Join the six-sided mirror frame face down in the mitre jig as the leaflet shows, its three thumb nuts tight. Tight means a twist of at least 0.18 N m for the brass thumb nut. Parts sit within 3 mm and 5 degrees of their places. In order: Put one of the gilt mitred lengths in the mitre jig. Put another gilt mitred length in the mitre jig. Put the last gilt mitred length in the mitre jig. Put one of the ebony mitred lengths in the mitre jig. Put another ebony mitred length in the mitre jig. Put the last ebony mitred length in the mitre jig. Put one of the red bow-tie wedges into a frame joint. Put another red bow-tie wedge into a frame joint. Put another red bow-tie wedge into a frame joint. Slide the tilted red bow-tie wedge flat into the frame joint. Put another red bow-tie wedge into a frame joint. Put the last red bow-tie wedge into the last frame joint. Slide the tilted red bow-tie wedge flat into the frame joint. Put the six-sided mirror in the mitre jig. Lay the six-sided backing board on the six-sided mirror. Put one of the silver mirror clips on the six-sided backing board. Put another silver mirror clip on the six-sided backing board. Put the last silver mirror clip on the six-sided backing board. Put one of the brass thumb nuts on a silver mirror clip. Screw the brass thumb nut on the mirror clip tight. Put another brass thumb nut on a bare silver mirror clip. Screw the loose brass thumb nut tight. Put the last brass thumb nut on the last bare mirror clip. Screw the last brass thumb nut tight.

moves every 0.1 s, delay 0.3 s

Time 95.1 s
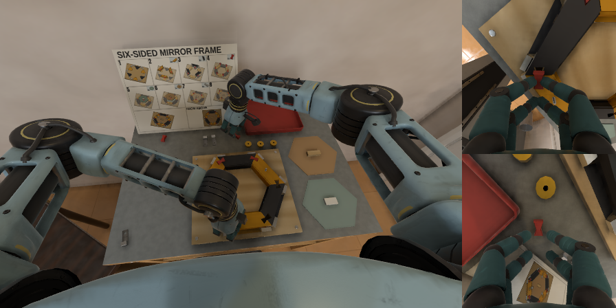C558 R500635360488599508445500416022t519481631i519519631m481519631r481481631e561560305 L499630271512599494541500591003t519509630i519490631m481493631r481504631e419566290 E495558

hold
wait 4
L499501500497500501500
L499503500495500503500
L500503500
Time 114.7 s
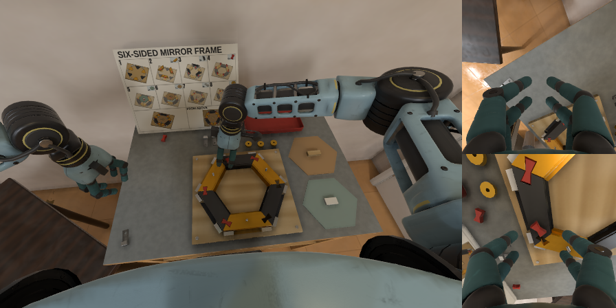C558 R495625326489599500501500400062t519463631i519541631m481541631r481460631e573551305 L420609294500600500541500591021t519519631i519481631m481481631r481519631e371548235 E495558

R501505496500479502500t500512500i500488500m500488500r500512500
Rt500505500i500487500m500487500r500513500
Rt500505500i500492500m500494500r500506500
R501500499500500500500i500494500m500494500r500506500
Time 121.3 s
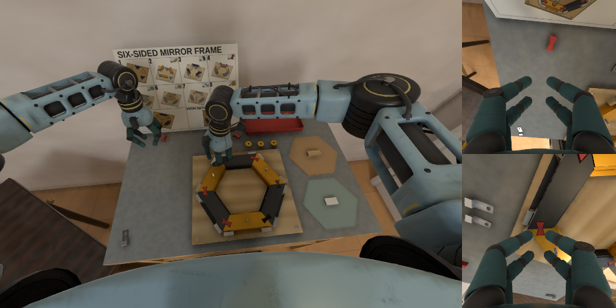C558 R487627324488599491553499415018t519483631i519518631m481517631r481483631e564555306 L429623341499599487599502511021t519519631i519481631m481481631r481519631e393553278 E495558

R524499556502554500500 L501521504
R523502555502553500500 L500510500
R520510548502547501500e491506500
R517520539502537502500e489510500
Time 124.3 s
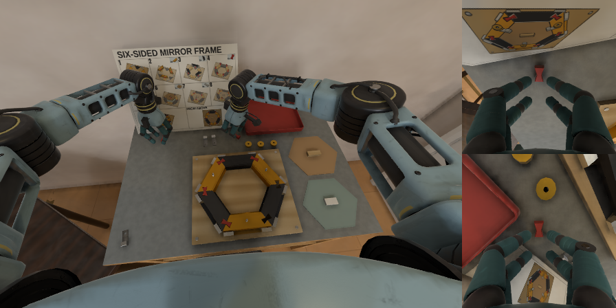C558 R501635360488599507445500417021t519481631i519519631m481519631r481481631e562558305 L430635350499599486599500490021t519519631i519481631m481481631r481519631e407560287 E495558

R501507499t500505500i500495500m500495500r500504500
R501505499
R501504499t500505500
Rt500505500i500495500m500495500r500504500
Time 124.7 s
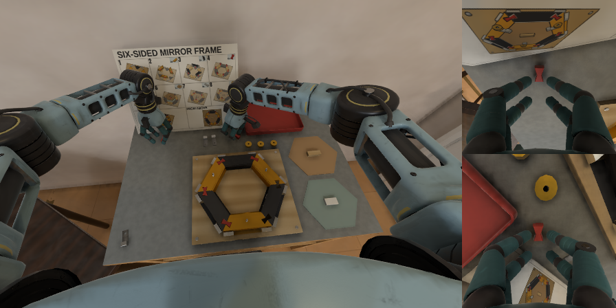C558 R501639360488599507445500417021t519481631i519519631m481519631r481481631e560560305 L430635350499599486599500490021t519519631i519481631m481481631r481519631e408560287 E495558

Rt500505500i500495500m500495500r500504500
Rt500505500r500504500
R501499498t500505500i500495500m500495500r500504500
R501488498t500500499i500501500m500495500r500504500
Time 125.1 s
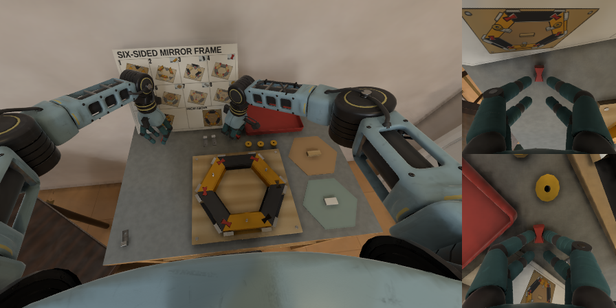C558 R501640360488599508445500417010t519487631i519513631m481514631r481485631e560561305 L430635350499599486599500490021t519519631i519481631m481481631r481519631e407560287 E495558

R501475497t500499499i500500499m500495500r500504500
R505462493500503500500i500500499m500495500r500504500
R510458485500506500500r500504500e524475501
R520467471500513499500r500504500e537475497
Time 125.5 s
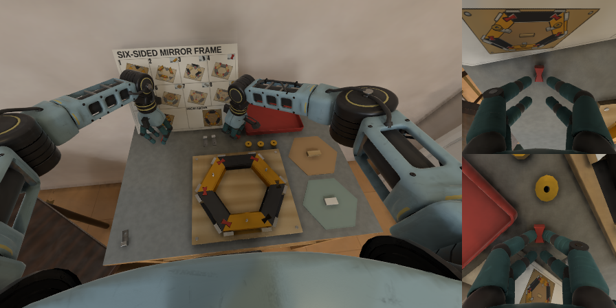C558 R501638360488599507445500417007t519489631i519513632m481508631r481490631e560561305 L430635350499599486599500490021t519519631i519481631m481481631r481519631e408560287 E495558

R530480457499520499500t500502500i500496499m500496499r500503499e548479491
R537491447499525499500t500507497i500488495m500488494r500511495e553485486
R540496443498527500500t500512495i500481491m500481489r500518490e551488483
R540499441498527500500t500513494i500480490m500479488r500520489e549494479
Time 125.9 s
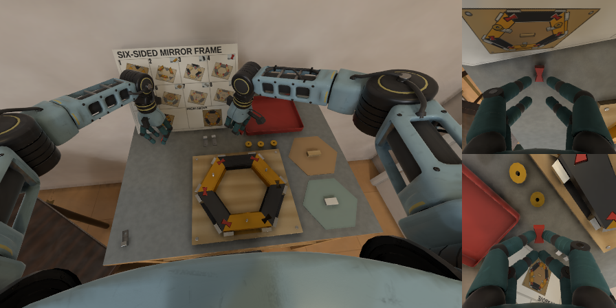C558 R505626354489599510437501422008t519488631i519513631m481506632r481492631e569553305 L430635350499599486599500490021t519519631i519481631m481481631r481519631e408560287 E495558

R540500441498528500500e547497476
R540500440499528500500e543497474
R540501441499528500500
R539502441499527500500
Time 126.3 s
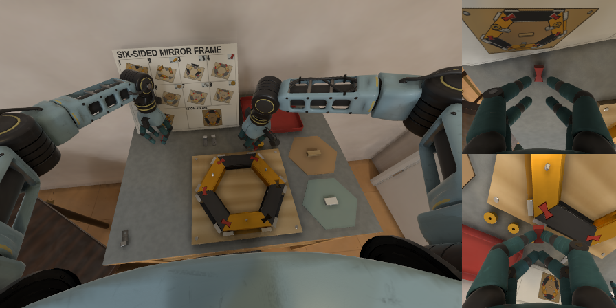C558 R518624335492599512416500446003t519490630i519510630m481504631r481493631e587548300 L430635350499599486599500490021t519519631i519481631m481481631r481519631e407560287 E495558

R537505445499526500500
R528512458499520500500
R517517474499512499500
R508516487499506499500
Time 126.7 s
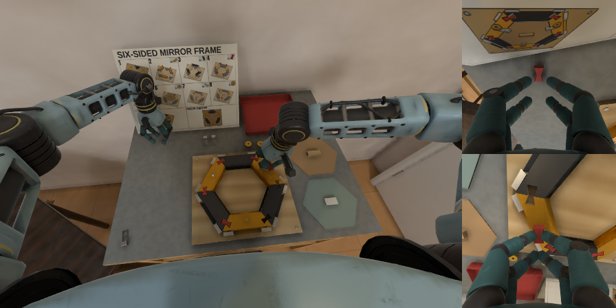C558 R531625316496599514403500475003t519490630i519510630m481504631r481493631e602548290 L430635350499599486599500490021t519519631i519481631m481481631r481519631e407560287 E495558

R503511494
hold
hold
hold
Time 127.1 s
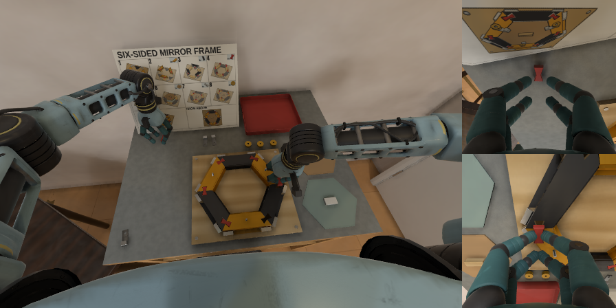C558 R537630308498599514401500489003t519490630i519510630m481504631r481493631e608550283 L430635350499599486599500490021t519519631i519481631m481481631r481519631e407560287 E495558

hold
hold
hold
hold
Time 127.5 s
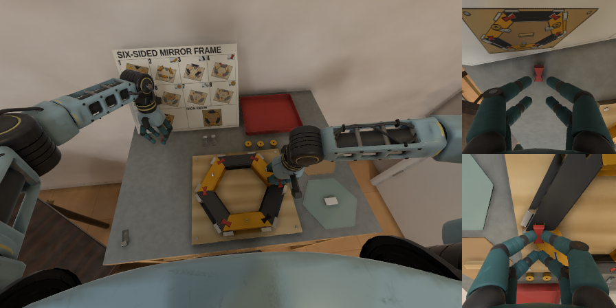C558 R537630307498599514401500490003t519490630i519510630m481504631r481493631e608551283 L430635350499599486599500490021t519519631i519481631m481481631r481519631e407560287 E495558

R500500499
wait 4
R499500499
hold
hold
hold
R499501499
R498502500
R498503500
R499503499
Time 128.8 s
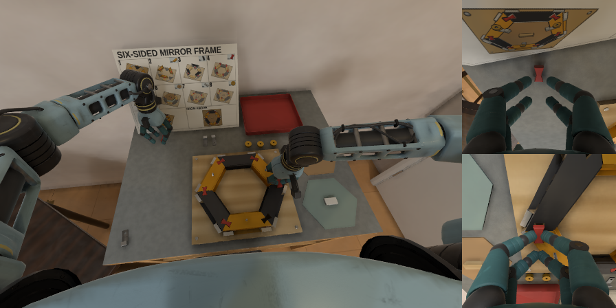C558 R537631307498599514401500490003t519490630i519510630m481504631r481493631e608551283 L430635350499599486599500490021t519519631i519481631m481481631r481519631e407560287 E495558

R499502499500499501500
hold
hold
hold
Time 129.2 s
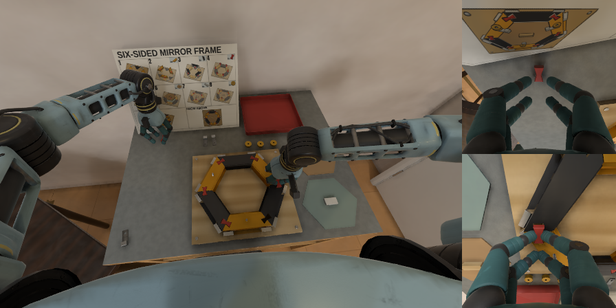C558 R537632307499599514401500490003t519490630i519510630m481504631r481493631e608551284 L430635350499599486599500490021t519519631i519481631m481481631r481519631e407560287 E495558

Rt500509496i500486494m500485492r500515492 L500502499500501500500
Rt500503499i500495498m500495498r500505498 L500505499
R500499499t500499500i500501500m500501500r500499500 L500509499
Rt500497500i500503500m500503500r500497500 L500510499
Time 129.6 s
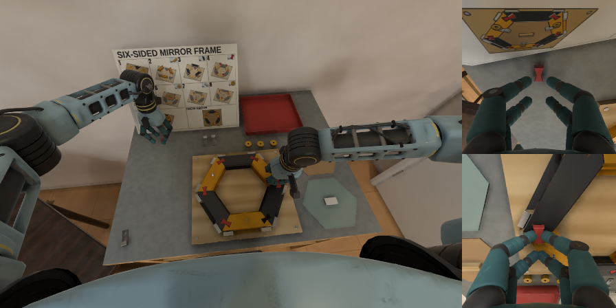C558 R536632308498599513401499489003t519490630i519510630m481504631r481493631e608552284 L430635350499599486599500490021t519519631i519481631m481481631r481519631e407560287 E495558

Rt500495500i500505500m500505500r500495500 L500509499
R500499499 L500507499t500495500i500506500m500505500r500494500
R500497499t500498500i500502500m500508500r500494500 L500505498
R501493499500501500500m500507500 L500504498t500495500r500494500
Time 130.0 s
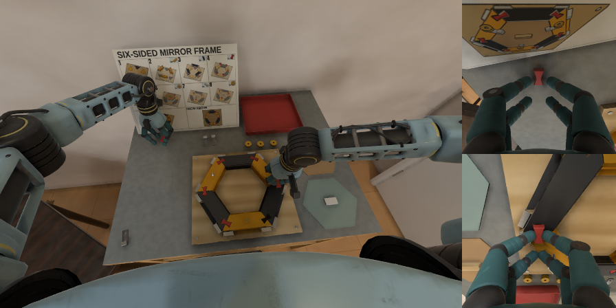C558 R536632307498599513401499489008t519488630i519512631m481506631r481491631e608552284 L430638350498599486599500489021t519519631i519481631m481481631r481519631e409561288 E495558

R504485498500505500500t500500501m500506500 Lt500495500i500506500m500505500r500494500
R510478497499512501500t500499501i500501501 Lt500495500i500506500m500505500r500494500
R523481496497527503500r500499500 Lt500495500m500505500r500494500
R537488496495541504500 L501499499t500499500i500501500m500505500r500494500
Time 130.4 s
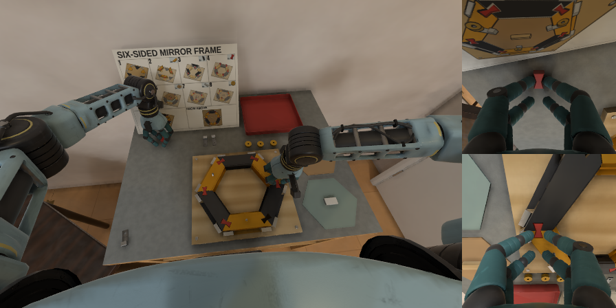C558 R537631308498599514401499490014t519485630i519515631m481514631r481485631e608551283 L430640350498599486599500489011t519514631i519486631m481485631r481514631e409562288 E495558

R546495495495551505500 L501489499m500505500r500495499
R549498494495555504500 L502476498i500501499m500505500
R550499493494557503500 L505463495500501500500t500497499i500504498m500501499
R549499493494557502500 L510459489500503500500t500492497i500511495m500508496r500491496
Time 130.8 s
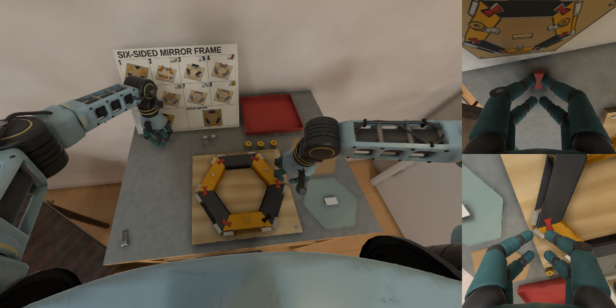C558 R545625307498599511403496523016t519484631i519516631m481516631r481484631e614550276 L430640350498599486599500489007t519511632i519488632m481491631r481507631e409562288 E495558

R549499493495556502500 L523467478500507500500t500488495i500518492m500514492r500484492
R547499493495554501500 L536478467500510500500t500485493i500523489m500520489r500479488
R540499494496545500500 L546490459500512500500
R530499495497535499500 L550496456500513500500
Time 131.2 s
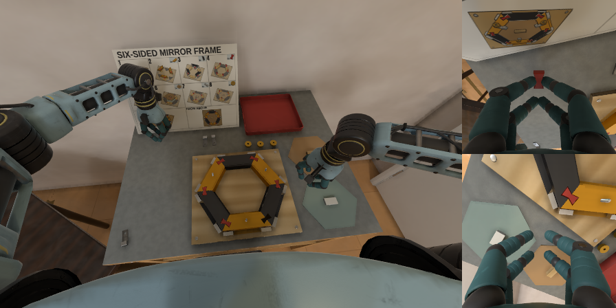C558 R562625304499600505439495579016t519484631i519516631m481516631r481484631e622550260 L433628349498599487599500487005t519510631i519489631m481493631r481505631e405558287 E495558

R517499497498521499500 L551499455499513499500m500518490r500481489
L551500455499513499500
L551500454499514499500
L552500454499514499500
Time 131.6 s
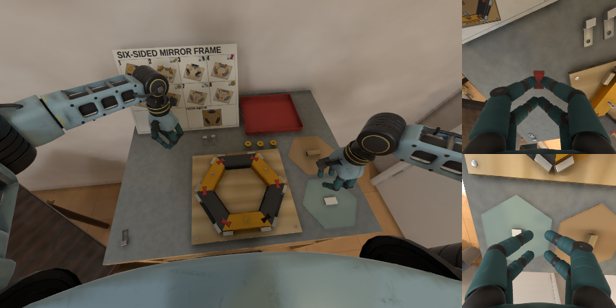C558 R575624303499600501486499599016t519484631i519516631m481516631r481484631e624549248 L448624336495599488596501473003t519509631i519490631m481493630r481504630e401555285 E495558

L552500454499514499500
L552500454499513500500e525502513
L552500454500513500500e529501514
L551500454500514500500
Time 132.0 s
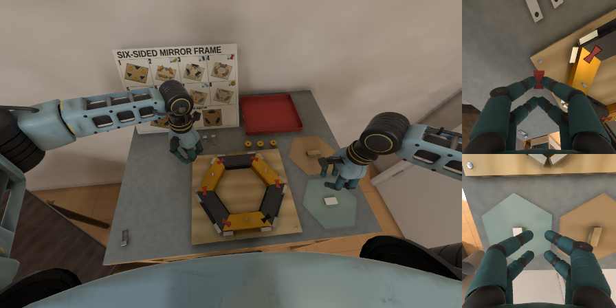C558 R576624303500600500491500600016t519484631i519516631m481516631r481484631e625549247 L465624321494599489591501458003t519509631i519490631m481493630r481504630e404556286 E495558

L551500455500514499500
L551500454499514499500
L551500454499513499500
L551500455499513500500
